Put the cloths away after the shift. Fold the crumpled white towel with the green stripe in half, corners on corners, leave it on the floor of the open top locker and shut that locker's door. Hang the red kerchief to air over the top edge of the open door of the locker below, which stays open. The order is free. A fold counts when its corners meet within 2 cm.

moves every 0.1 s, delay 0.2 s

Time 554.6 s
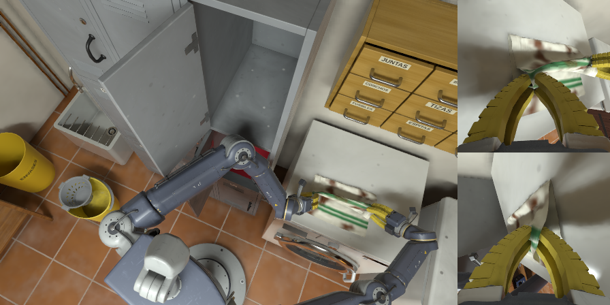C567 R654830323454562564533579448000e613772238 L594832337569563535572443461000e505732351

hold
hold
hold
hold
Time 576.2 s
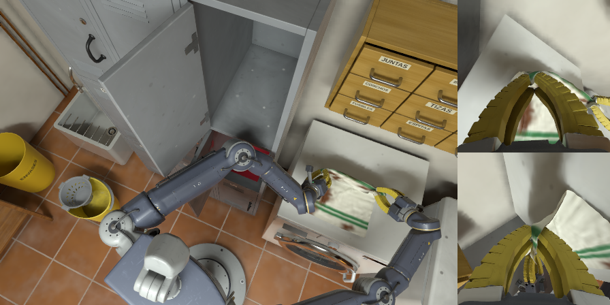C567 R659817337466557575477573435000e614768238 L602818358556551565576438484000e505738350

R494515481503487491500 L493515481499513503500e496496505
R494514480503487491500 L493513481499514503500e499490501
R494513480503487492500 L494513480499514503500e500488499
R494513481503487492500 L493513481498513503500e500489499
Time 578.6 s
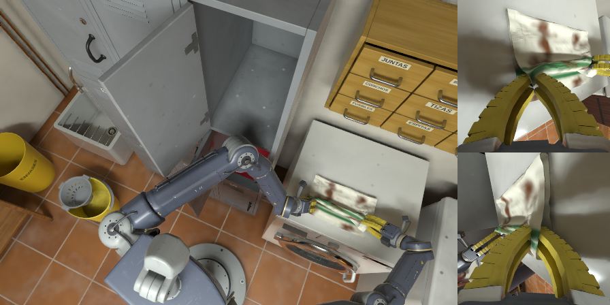C567 R649838312447561559544579457000e613775229 L592838331566572521573445459000e507727347

hold
hold
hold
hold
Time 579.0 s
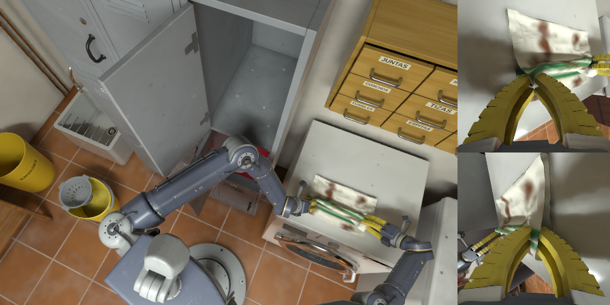C567 R649838312447561559544579457000e613775229 L592838331566572521573445459000e507727347

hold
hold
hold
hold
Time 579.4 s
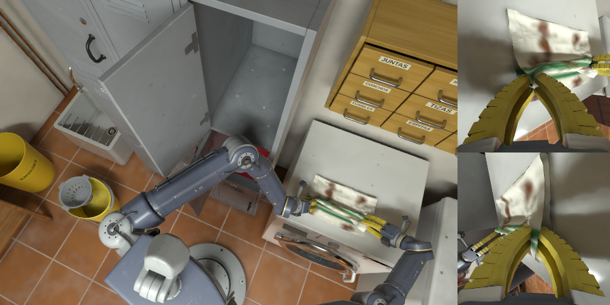C567 R649838312447561559544579457000e613775229 L592838331566572521573445459000e507727347

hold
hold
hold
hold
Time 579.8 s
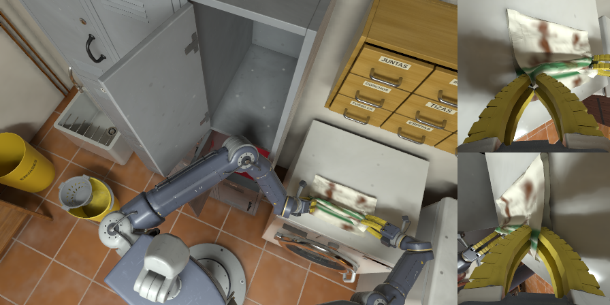C567 R649838312447561559544579457000e613775229 L592838331566572521573445459000e507727347

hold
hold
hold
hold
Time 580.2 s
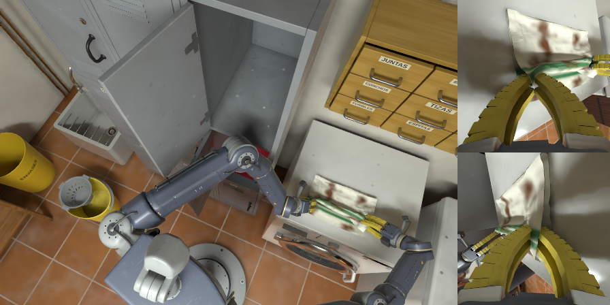C567 R649838312447561559544579457000e613775229 L592838331566572521573445459000e507727347

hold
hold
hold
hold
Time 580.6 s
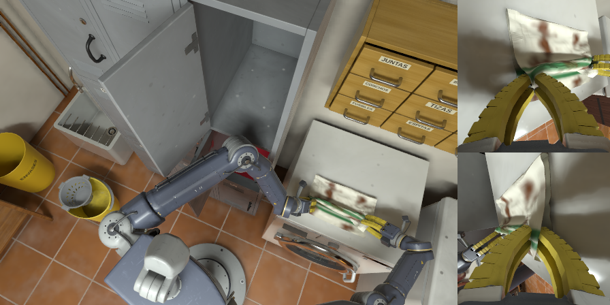C567 R649838312447561559544579457000e613775229 L592838331566572521573445459000e507727347

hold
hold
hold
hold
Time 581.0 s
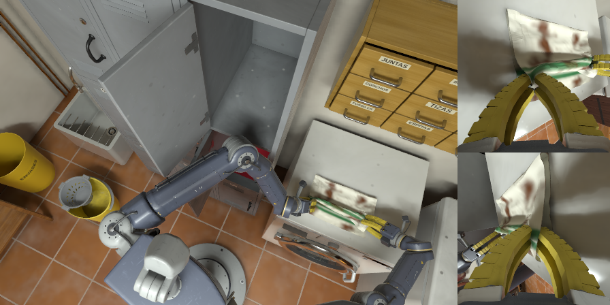C567 R649838312447561559544579457000e613775229 L592838331566572521573445459000e507727347

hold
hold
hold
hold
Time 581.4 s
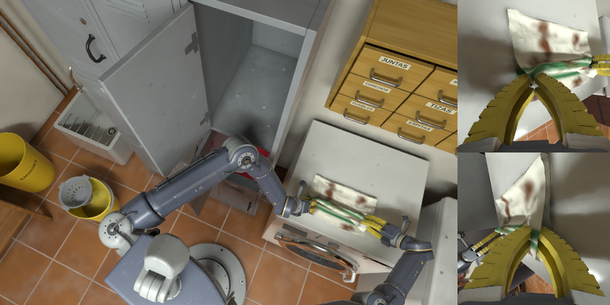C567 R649838312447561559544579457000e613775229 L592838331566572521573445459000e507727347

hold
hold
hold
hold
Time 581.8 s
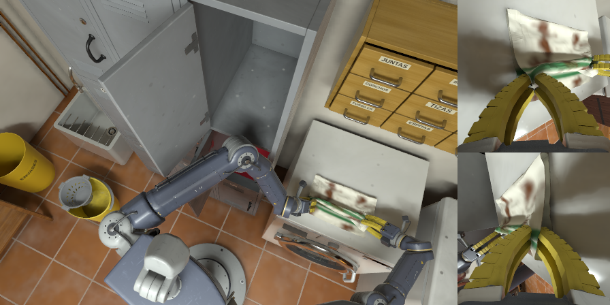C567 R649838312447561559544579457000e613775229 L592838331566572521573445459000e507727347

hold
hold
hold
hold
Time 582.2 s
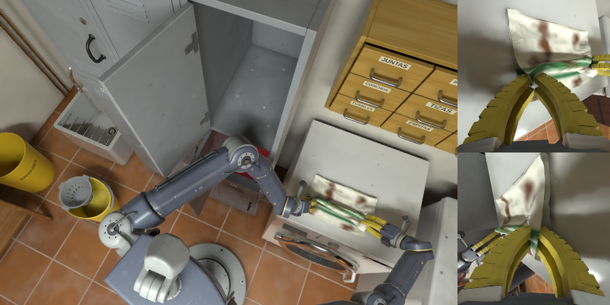C567 R649838312447561559544579457000e613775229 L592838331566572521573445459000e507727347

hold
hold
L501499499500500500530
L502499499
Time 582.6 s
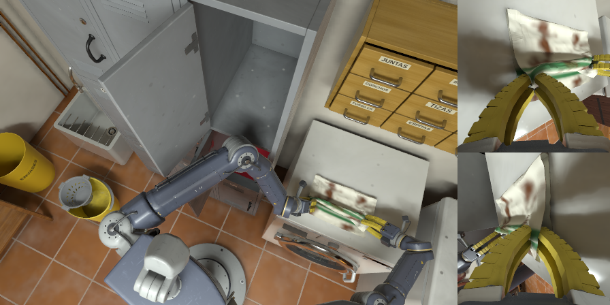C567 R649838312447561559544579457000e613775229 L592838331566572521573445459000e507727347

L504498498
L504497498
L504497498
L502498498
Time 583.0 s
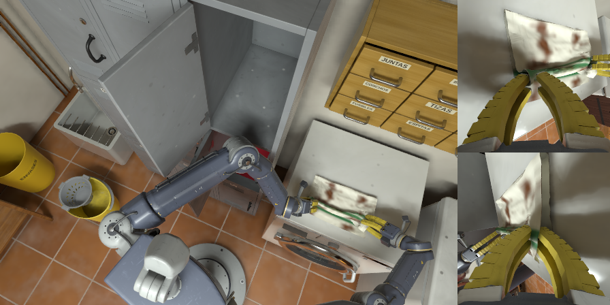C567 R649838312447561559544579457000e613775229 L593837331566572521573445459024e508726345

L497498499501501500500
L492496500502501499500
L486494502503501499500
L482492501504501499500
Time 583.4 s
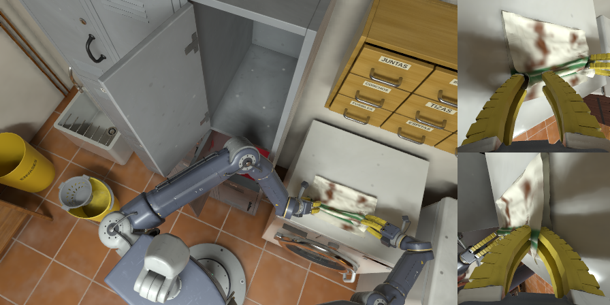C567 R649838312447561559544579457000e613775229 L592836330567571521572445458031e508725346

L481486499504500499500
L482478496503499499500
L484470493502498499500
L485466491
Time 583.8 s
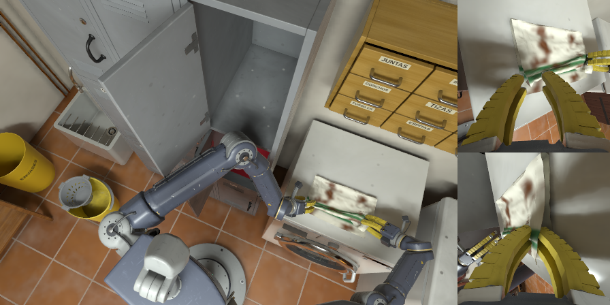C567 R649838312447561559544579457000e613775229 L584830330568569525571446455031e505719348

L488470492500498500500
L491478494
L495489497500499500500
hold
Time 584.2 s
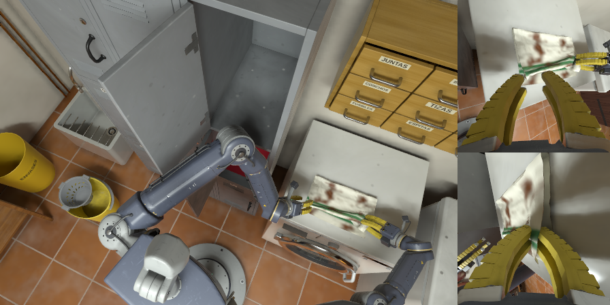C567 R649838312447561559544579457000e613775229 L579817327568569527572446457031e503706345

hold
hold
L500500499
hold
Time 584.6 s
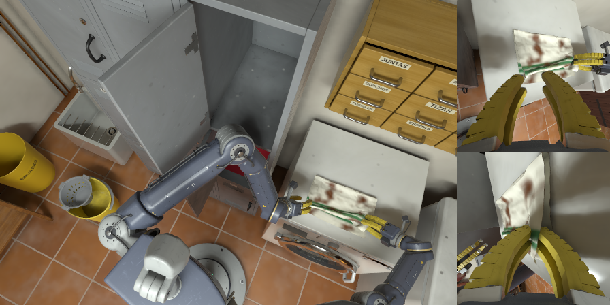C567 R649838312447561559544579457000e613775229 L578817327568568527572446457031e503706345

hold
hold
hold
hold
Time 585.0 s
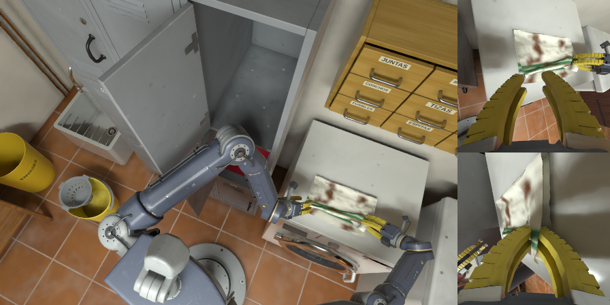C567 R649838312447561559544579457000e613775229 L578817326568568527572446457031e503705345

hold
hold
hold
hold
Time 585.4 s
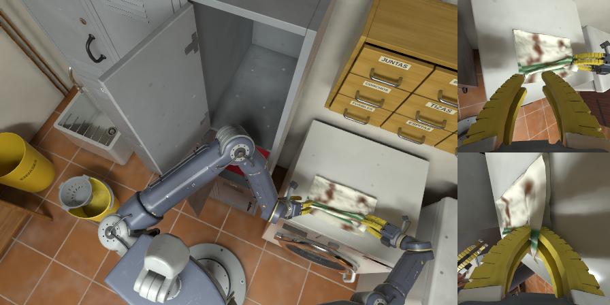C567 R649838312447561559544579457000e613775229 L578817326568568527572446457031e503705345

hold
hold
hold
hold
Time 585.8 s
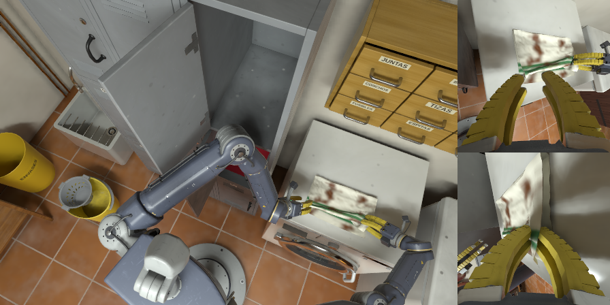C567 R649838312447561559544579457000e613775229 L578817326568568527572446457031e503706345

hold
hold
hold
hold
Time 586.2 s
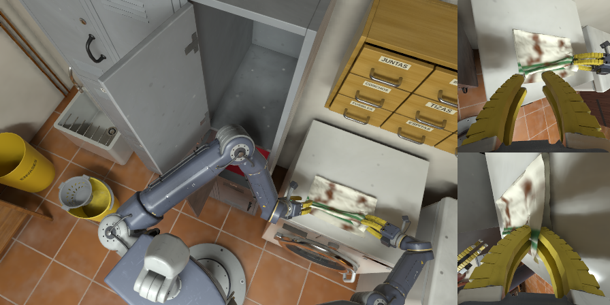C567 R649838312447561559544579457000e613775229 L578817326568568527572446457031e503706345

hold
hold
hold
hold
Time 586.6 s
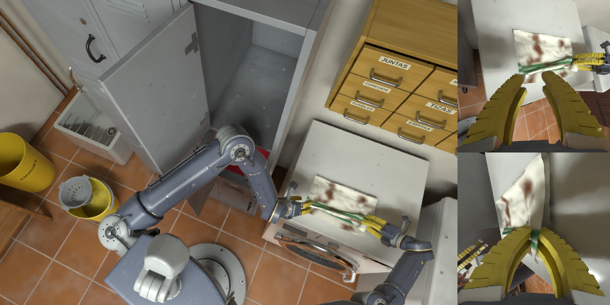C567 R649838312447561559544579457000e613775229 L578817326568568527572446457031e503706345

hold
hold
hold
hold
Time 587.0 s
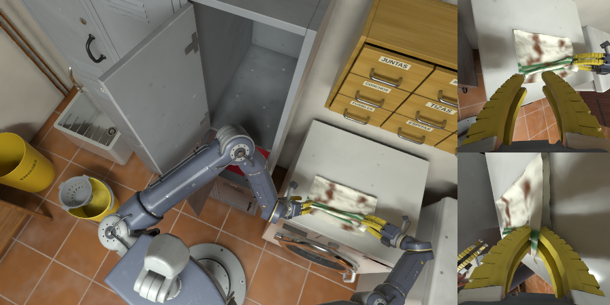C567 R649838312447561559544579457000e613775229 L578817326568568527572446457031e503706345

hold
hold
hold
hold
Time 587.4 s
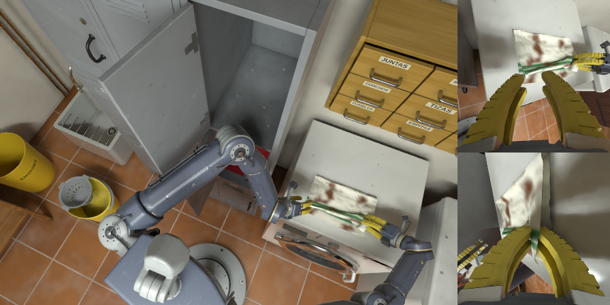C567 R649838312447561559544579457000e613775229 L578817326568568527572446457031e503706345

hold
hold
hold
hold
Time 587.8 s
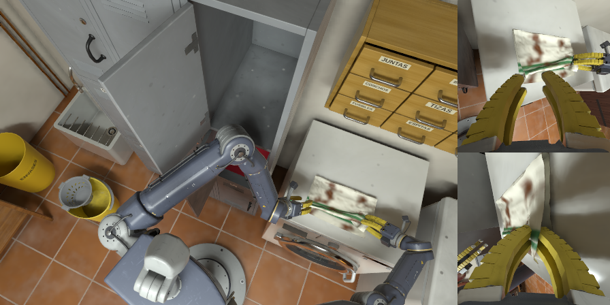C567 R649838312447561559544579457000e613775229 L578817326568568527572446457031e503706345

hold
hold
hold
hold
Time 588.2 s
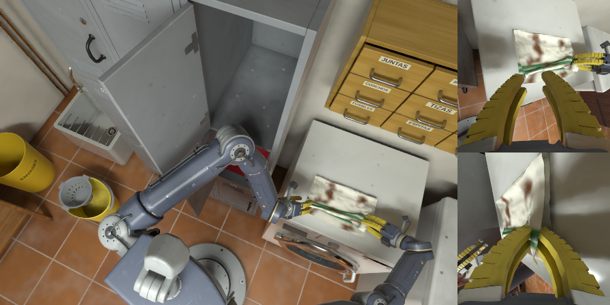C567 R649838312447561559544579457000e613775229 L578817326568568527572446457031e503706345

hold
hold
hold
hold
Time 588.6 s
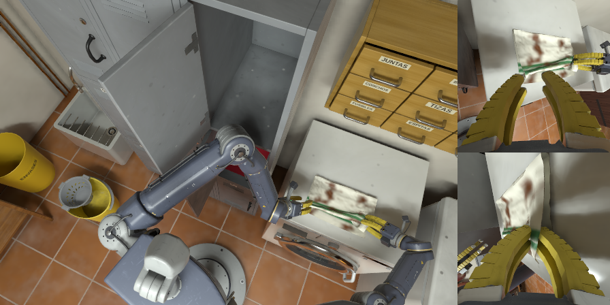C567 R649838312447561559544579457000e613775229 L578817326568568527572446457031e503706345

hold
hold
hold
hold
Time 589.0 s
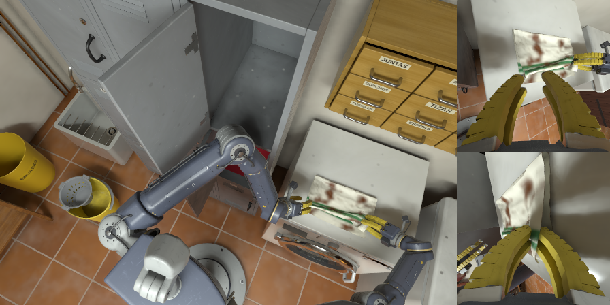C567 R649838312447561559544579457000e613775229 L578817326568568527572446457031e503706345

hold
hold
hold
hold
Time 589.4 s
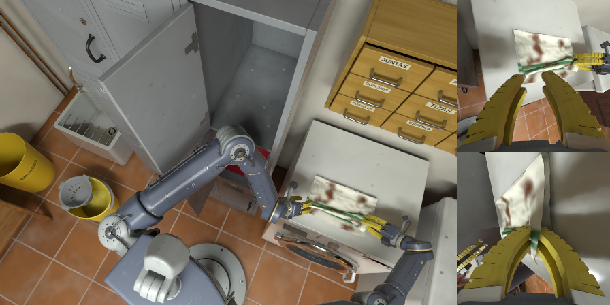C567 R649838312447561559544579457000e613775229 L578817326568568527572446457031e503706345

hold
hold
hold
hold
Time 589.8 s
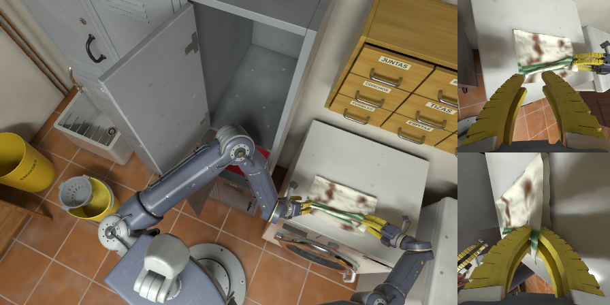C567 R649838312447561559544579457000e613775229 L578817326568568527572446457031e503706345

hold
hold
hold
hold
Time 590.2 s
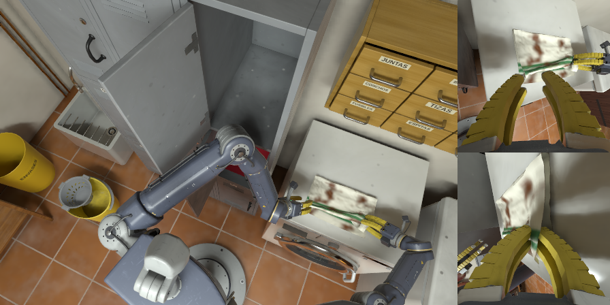C567 R649838312447561559544579457000e613775229 L578817326568569527572446457031e503706345

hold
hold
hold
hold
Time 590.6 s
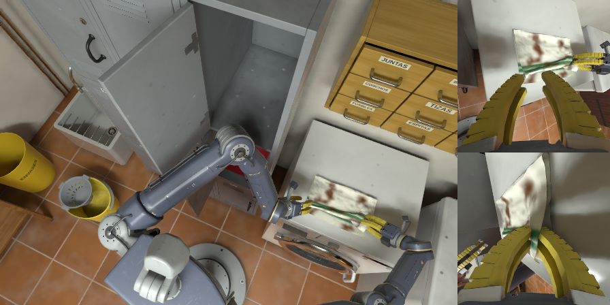C567 R649838312447561559544579457000e613775229 L578817326568568527572446457031e503706345

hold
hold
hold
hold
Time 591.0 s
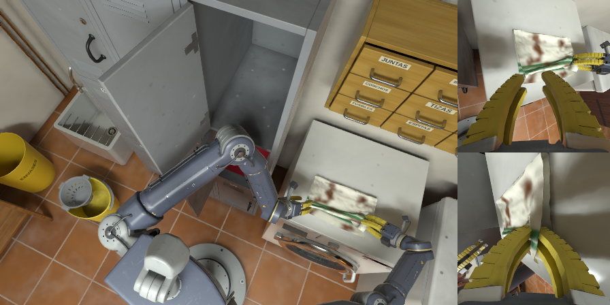C567 R649838312447561559544579457000e613775229 L578817326568568527572446457031e503706345

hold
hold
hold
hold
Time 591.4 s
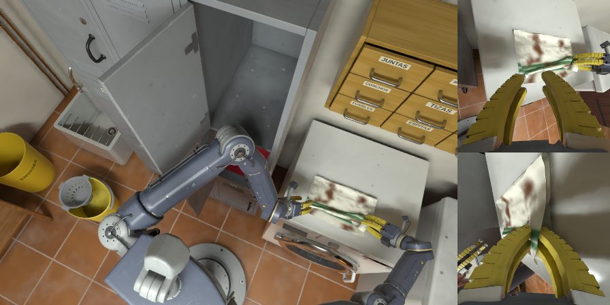C567 R649838312447561559544579457000e613775229 L578817326568568527572446457031e503706345

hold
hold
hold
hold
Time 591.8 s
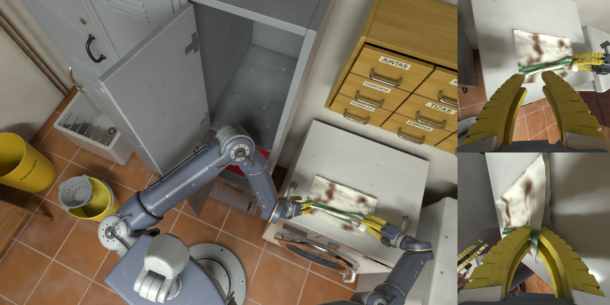C567 R649838312447561559544579457000e613775229 L578817326568568527572446457031e503706345

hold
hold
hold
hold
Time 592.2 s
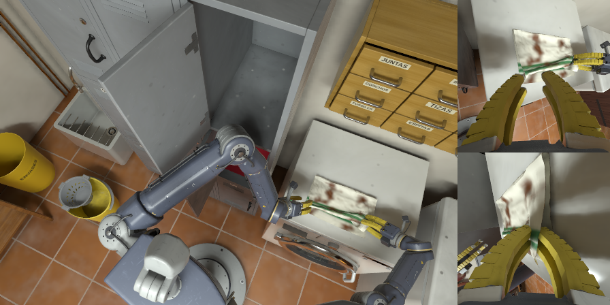C567 R649838312447561559544579457000e613775229 L578817326568568527572446457031e503706345

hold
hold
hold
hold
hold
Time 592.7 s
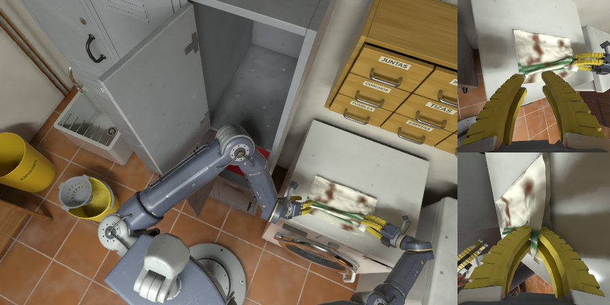C567 R649838312447561559544579457000e613775229 L578817326568568527572446457031e503706345

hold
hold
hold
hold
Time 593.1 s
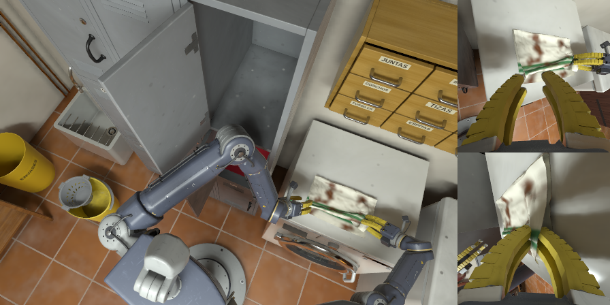C567 R649838312447561559544579457000e613775229 L578817326568568527572446457031e503706345

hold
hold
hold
R499499501500500500530
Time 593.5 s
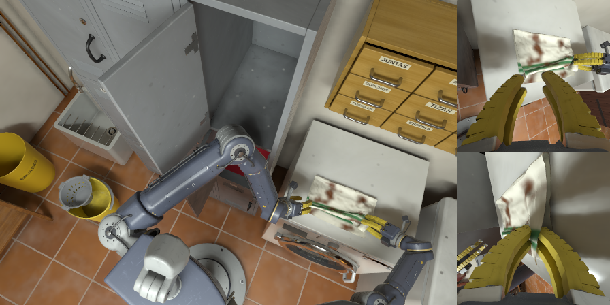C567 R649838312447561559544579457000e613775229 L578817326568568527572446457031e503706345

R498497501
R498496502
R498496502
R498496503
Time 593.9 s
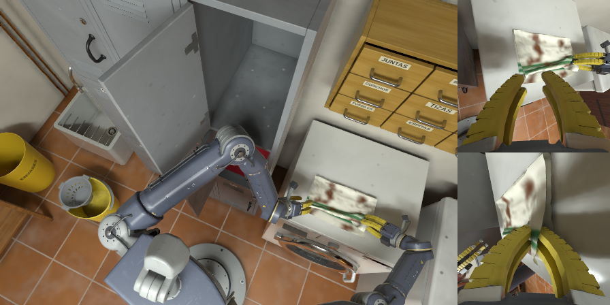C567 R648837312448562559544579457000e614775228 L578817326568568527572446457031e503706345

R499496501
R502497498499501499500
R507498495
R512497492499501498500
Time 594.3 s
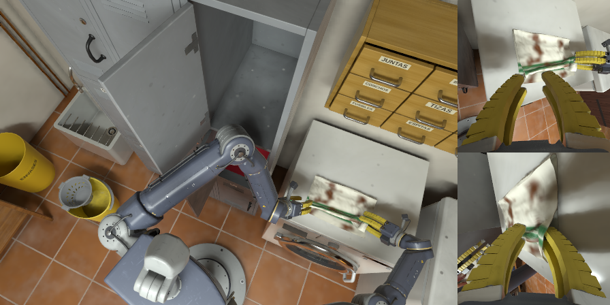C567 R648836313448562559544579457032e614774226 L578817326568569527572446457031e503706345

R516497490498501497503
R517496489497502495500
R515495491497503494511
R510491497495504491500
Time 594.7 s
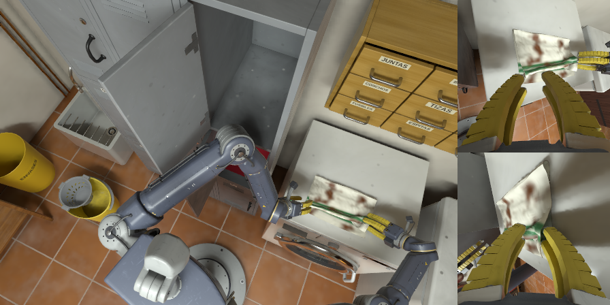C567 R653835309451565558546576454032e615772226 L578817326568568527572446457031e503706345

R506486503493505488508
R503483507492506486500
R502484508492507486503
R498488510492507486500
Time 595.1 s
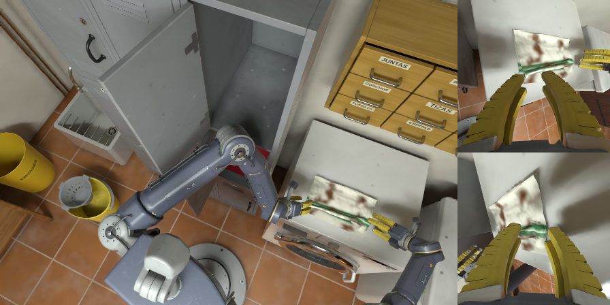C567 R657830309465576555553564445052e617766217 L578817326568568527572446457031e503706345

R493493512492507486504
R488497515492507486500
R486500516492507486504
R484502517492506486500
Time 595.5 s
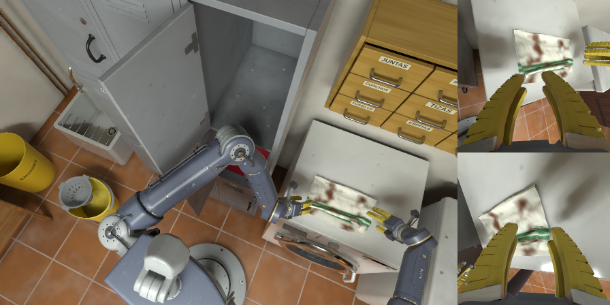C567 R655826313487587547558545432062e618760213 L578817326568569527572446457031e503706345

R484502517493506486500
R487502513494505488500
R491501510496507493500
R495501505500521503500
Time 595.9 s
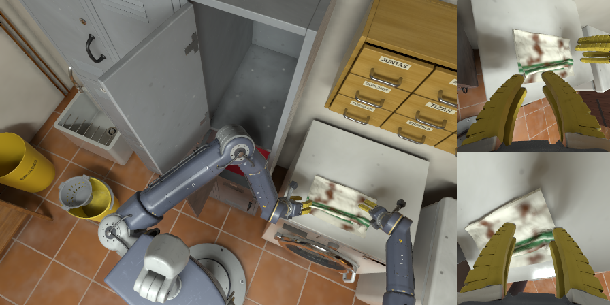C567 R649826320509592538559525423067e619757217 L578817326568569527572446457031e503705345

R498500502505537512500
R500500500507546517500
R500500500507547518500
R500500500508547518500
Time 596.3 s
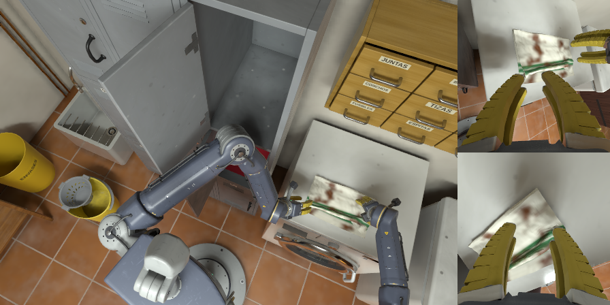C567 R647827322516593534525530408067e618759219 L578816326568568527572446457031e503705345

R500501499508547518500e499507498
R500501500508547517500
R500500500507547517500
R499500500507547518500
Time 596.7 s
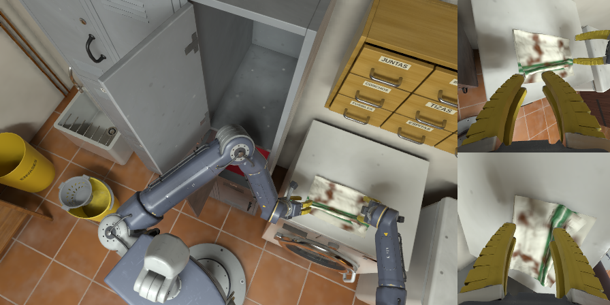C567 R647827322515593534453537420067e618763218 L578817326568568527572446457031e503706345

R501500500507547518500
R500500500508547517500
R500500500508547517500
R500500500507547517500
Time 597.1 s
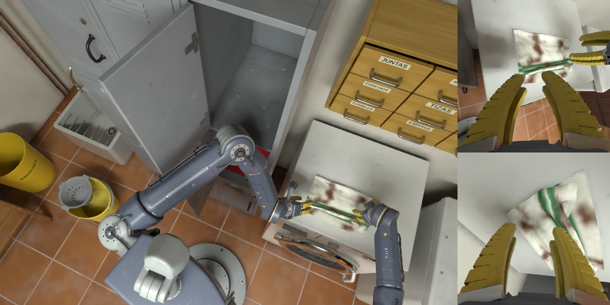C567 R647827322515593534407525474067e617768218 L578817326568569527572446457031e503706345

R500500500507544516500
R500500500505528510500
R500501500502510504500
hold
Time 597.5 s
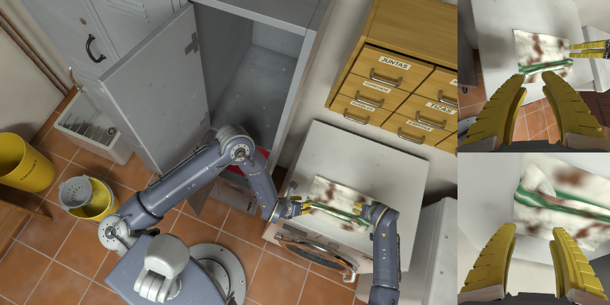C567 R647827322516593534407502538067e615772218 L578817326568568527572446457031e503706345

hold
R500505500499500500495
R500512501499500501493
R499520502498500501500
